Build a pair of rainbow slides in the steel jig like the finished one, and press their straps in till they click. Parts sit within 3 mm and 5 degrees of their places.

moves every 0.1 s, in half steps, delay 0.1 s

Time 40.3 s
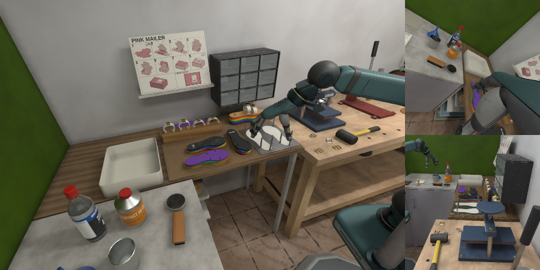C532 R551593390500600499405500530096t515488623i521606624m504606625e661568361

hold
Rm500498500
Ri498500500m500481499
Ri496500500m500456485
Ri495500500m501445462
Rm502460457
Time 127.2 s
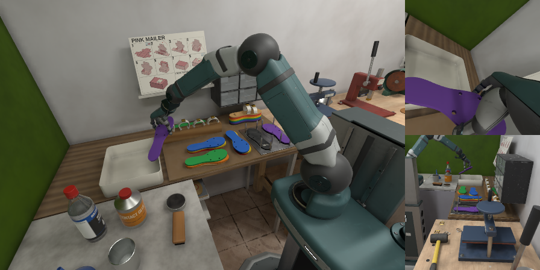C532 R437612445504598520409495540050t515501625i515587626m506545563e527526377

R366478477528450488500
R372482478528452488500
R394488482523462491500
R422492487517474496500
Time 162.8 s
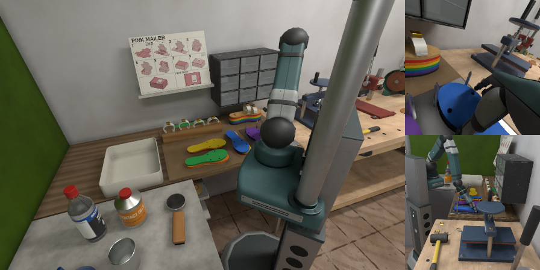C532 R600658509476593528577500564072t515488623i515606623m507544574e581528445

R500464500t500502501i500498501
R500438500
R500420500
R500424500
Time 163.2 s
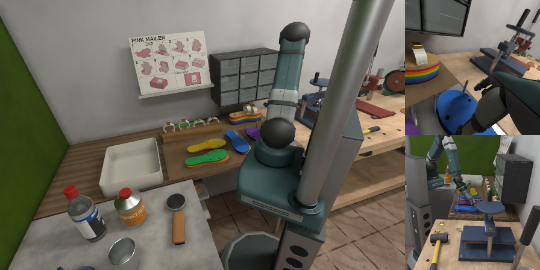C532 R600647509476593528577500564069t515490624i515604624m507544574e577521436

R498440500
R500466500
hold
hold
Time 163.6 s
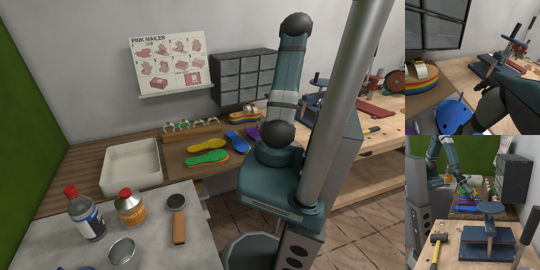C532 R600638509476593528577500564069t515490624i515604624m507544574e574516430

hold
hold
B499500501
B494500507
R500500500 B485500517
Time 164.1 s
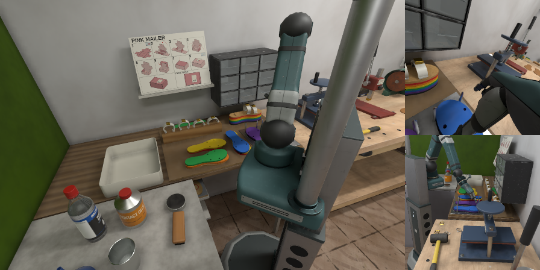C532 R600638509476593528576500565069t515490624i515604624m507544574e574516430

B474499527
R502498498 B464499533
B455499541
R500500500 B447499551
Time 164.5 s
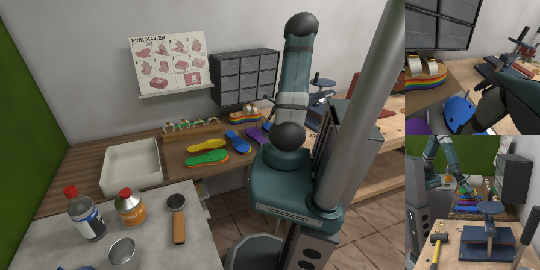C532 R596638507473593525568500573069t515490624i515604624m507544574e581516424

B441498561
R500500500 B438498568
B436498571
R497500501 B436498572
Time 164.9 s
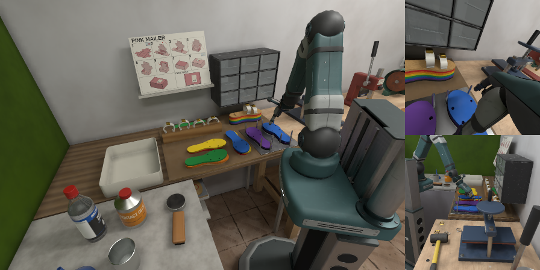C532 R595638499468593519552500585069t515490624i515604624m507544574e598516415

B438498573
B443498570
B448498564
B455499555
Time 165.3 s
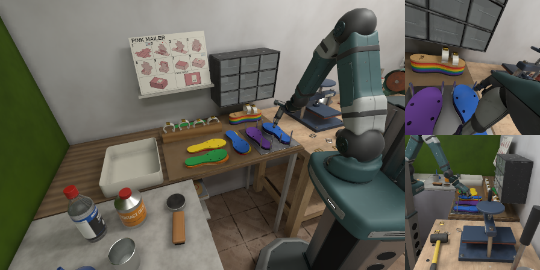C532 R595638492465593512533500594069t515490624i515604624m507544574e614516410

B464499545
R500500500 B474500534
B484500521
R499502501 B493500509
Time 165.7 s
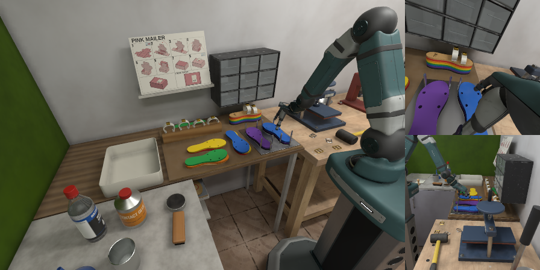C532 R595638488464593508521500598069t515490624i515604624m507544574e622516409

B491500506
B480500508
B466500512
B455500515
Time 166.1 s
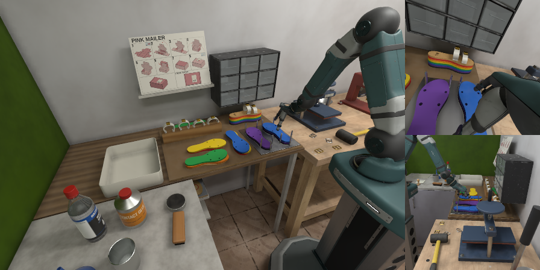C532 R598639488464593507520500598069t515490624i515604624m507544574e630516410

R503498500 B446499518
B439499521
B436499521
B436499520
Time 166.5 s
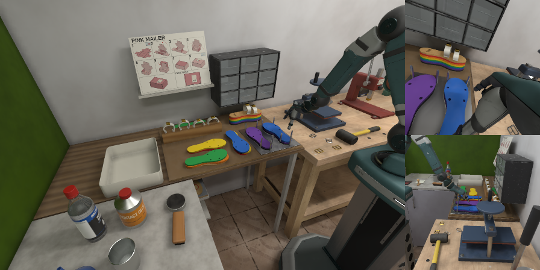C532 R616638490464593505514500599069t515490624i515604624m507544574e652516414

B439499520
B444499519
B452500516
B463500512
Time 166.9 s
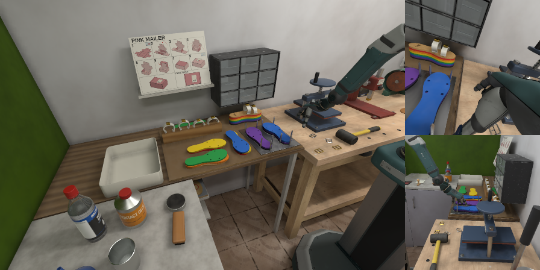C532 R634638492463593503508500600069t515490624i515604624m507544574e673516418

B475500509
B488500506
hold
hold
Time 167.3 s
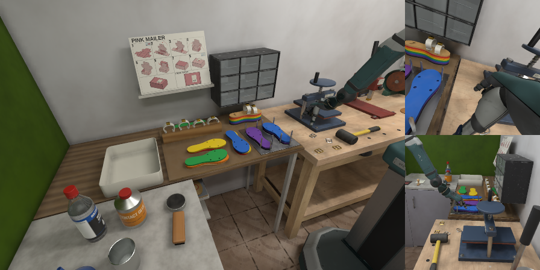C532 R641638493463593502506500600069t515490624i515604624m507544574e679516420

hold
hold
R469500494501486494500
R432500488504470488500
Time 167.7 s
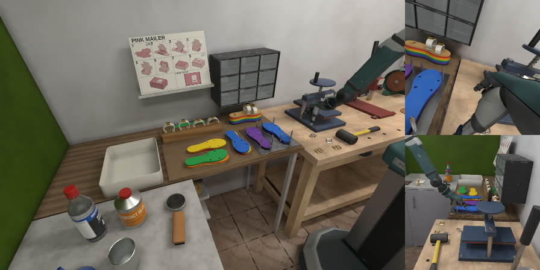C532 R640638493463593502506500600069t515490624i515604624m507544574e678516420

R399500484508456483500
R382498479510448479500
R371500474511444478500
R367500472513444479500
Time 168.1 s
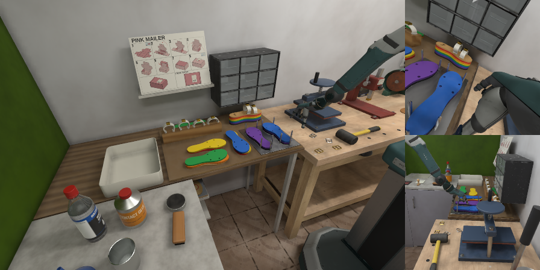C532 R619638490477597497472496596069t515490624i515604624m507544574e669519420

R366500470513444479500
R366500470515446480500
R368502469517446482500
R368504469517448482500
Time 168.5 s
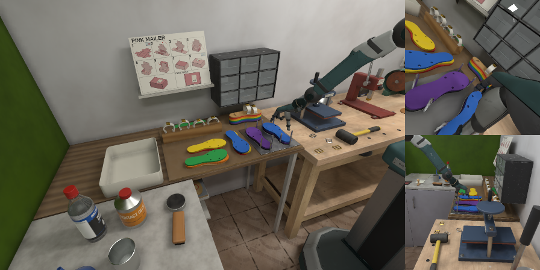C532 R592639484493600502435494576069t515490624i515604624m507544574e657525420

R368506469516450484500
R368508469519450485500
R371508469519452485500
R376508470518454488500
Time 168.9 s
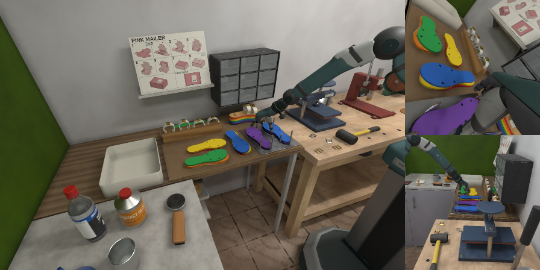C532 R565640479504599514411497546069t515490624i515604624m507544574e643535420

R397508476516462492500
R424506481513472494500
R461502488
R487500495502496499500
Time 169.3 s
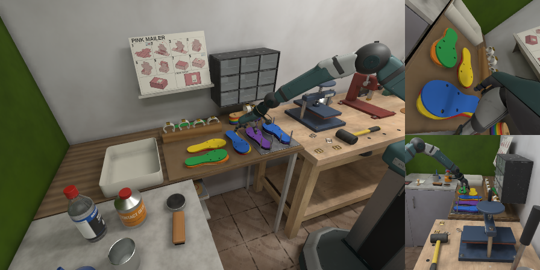C532 R546642475506597525403500523069t515490624i515604624m507544574e635543419

hold
R499500498
hold
hold
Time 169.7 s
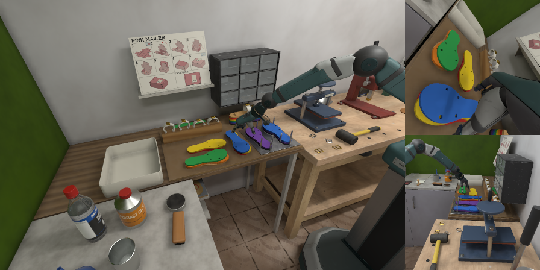C532 R546642475506597525403500523069t515490624i515604624m507544574e635543419

R496518498
R492540496
R487560495500498500500
R484566494
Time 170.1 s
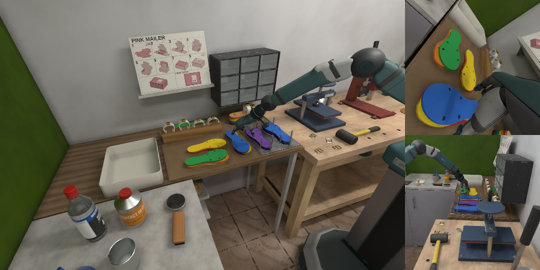C532 R545647474506597525403500522069t515490624i515604624m507544574e632548420

R489560495
R496546498
R500528500
R500514500
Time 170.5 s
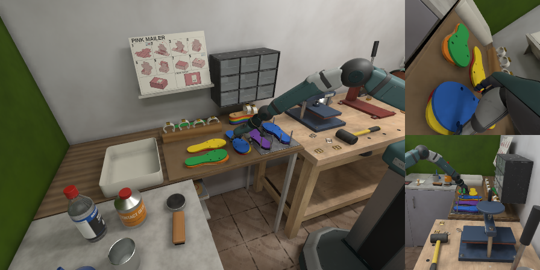C532 R543659474506597525402501522069t515490624i515604624m507544574e629554422

R500506500
hold
Rt500502501i500493501
hold
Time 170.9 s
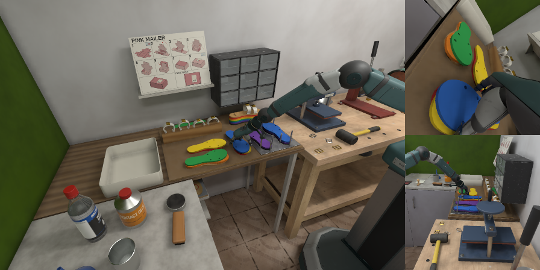C532 R543660474506597525402500522069t515490624i515603624m507544574e629555422

Rt501503501i500496501
Rt501507502i500498501m500500499
Rt501509502i500495502m500500497
R499498498
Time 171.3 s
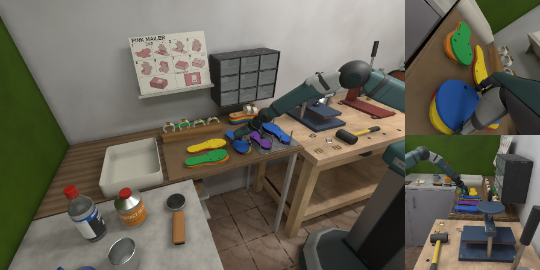C532 R543660474506597525402500522063t515492624i515598626m507544573e629555422

R499496498m500500497
Rt500506501i500494501m500500497
Rt500506501i500493501m500500497
Rt500508501i500492501m500500497
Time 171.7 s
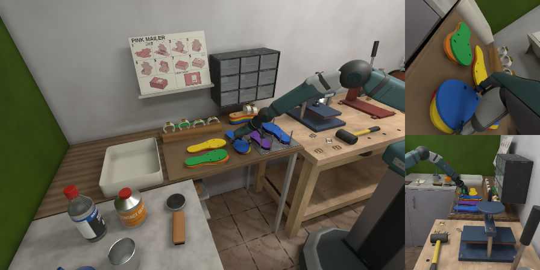C532 R543659474506597525402500522061t515494625i515597626m507544569e629554422

Rt500509502i500491502m500500497
R500498500t500510502i500491502m500500497
R500482500
R501462502m500501498
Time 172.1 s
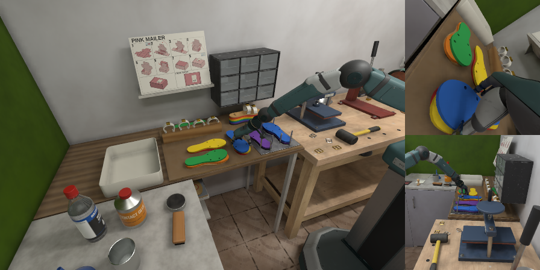C532 R543659474506597525402500522059t515495625i515596627m507544565e629553421

R501444502
R507436500
R536426503507498503500
R567422506512498504500m500500499
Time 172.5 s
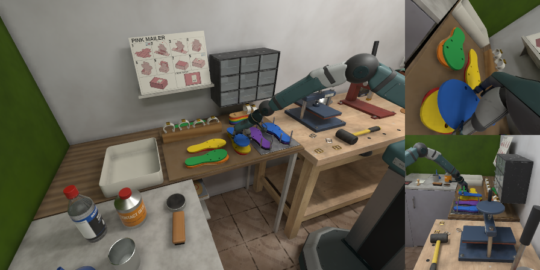C532 R544647474505597526402500522059t515496625i515594627m507545564e634544419

R588432508512498504500
R596450513511502502500
R604466519509506499500
R617476522505508497500
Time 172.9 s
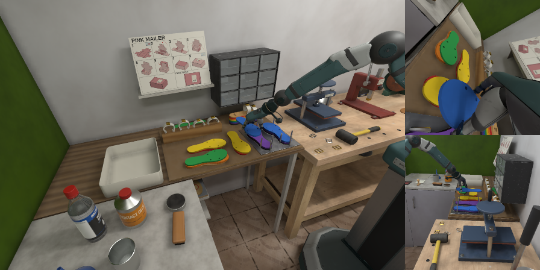C532 R562634476502594534402495521058t515496625i515594627m507545563e648528415

R625484524502512496500
R628492525499516496500
R626500526498518494500
R624506527498518494500
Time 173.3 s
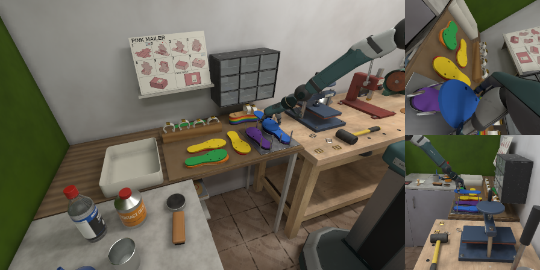C532 R588631480508593535405497530057t515497625i515593627m507545563e661519414

R602506523497516495500
R574506517498514497500
R542504512
hold
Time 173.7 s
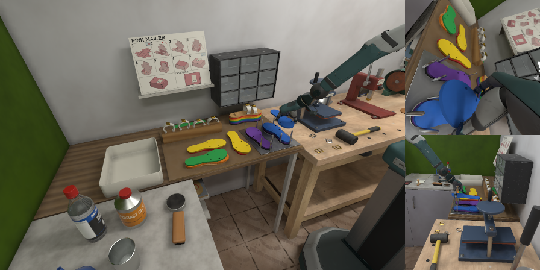C532 R607632483514594533409499540056t515497625i515593627m507545563e667517413

hold
R501500502499500498500
hold
hold
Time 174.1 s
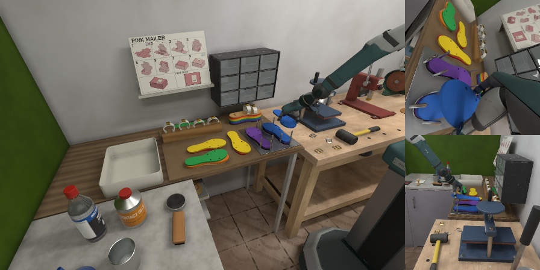C532 R608632484515594532409500541056t515498626i515593627m507545563e667517413

B501500500
B507500500
B518500501
B531500501
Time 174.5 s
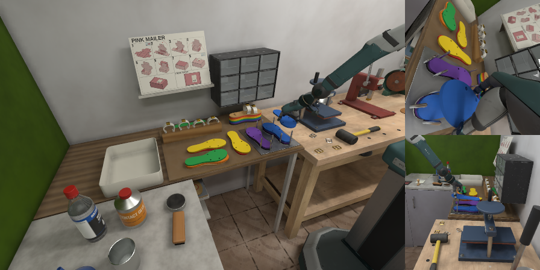C532 R607632484514594532409500541056t515498626i515593627m507545563e664517412

B543500501
B553500502
Rt499507501i501494500 B560500502
B564500503
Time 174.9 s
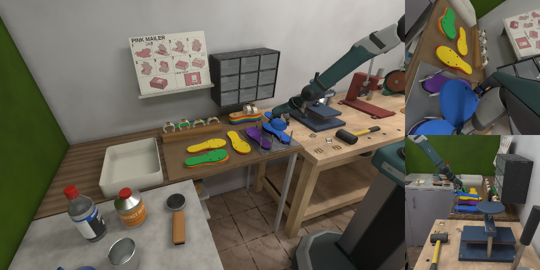C532 R587632477514594532408500540055t515498626i515592627m507545563e644517406

B565500503
B562500503
B557500502
B549500502
